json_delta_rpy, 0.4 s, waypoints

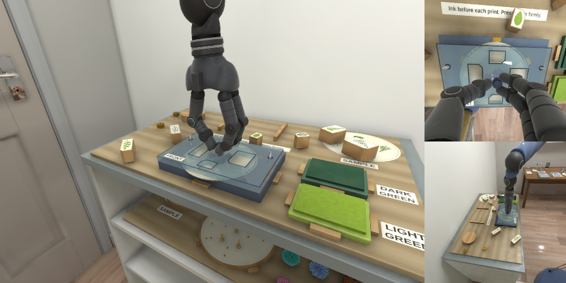R 655 -333 74, 1 -7 -100, 7 -99 7, 9, tips 0 -17 176, 15 17 178, -15 13 178. Camera 321 -587 276, 70 57 -43, 61 -79 -5

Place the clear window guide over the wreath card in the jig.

{"arm": {"position": {"x": 0.2, "y": 1.9, "z": 18.6}, "grip": 0.23, "thumb": {"thumb_x": 0.0, "thumb_y": -11.3, "thumb_z": 0.5}, "index": {"index_x": 0.0, "index_y": 10.9, "index_z": 0.0}, "middle": {"middle_x": 0.0, "middle_y": 17.5, "middle_z": -0.1}}}
